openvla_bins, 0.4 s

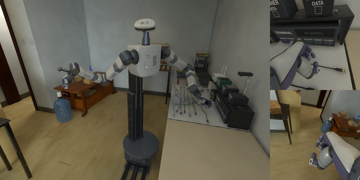R -602 -12 1153, -24 96 15, -69 -28 67, 11, tips 17 28 106, 17 66 108, 7 43 74, -10 40 66, -21 39 59. L 661 173 1238, 10 99 -8, -98 8 -18, 5, tips 18 -32 105, 19 -60 106, 6 -43 73, -10 -40 65, -21 -39 59. Base. Camera 719, -1 -92 -39

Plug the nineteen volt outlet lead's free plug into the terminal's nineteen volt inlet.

128 128 128 128 128 128 31 128 128 128 128 128 128 128 128 128 128 128 128 128 128 128 110 156 103 127 180 150 29 128 128 128 128 128 128 128 128 128 128 128 128 128 128 128 128 128 128
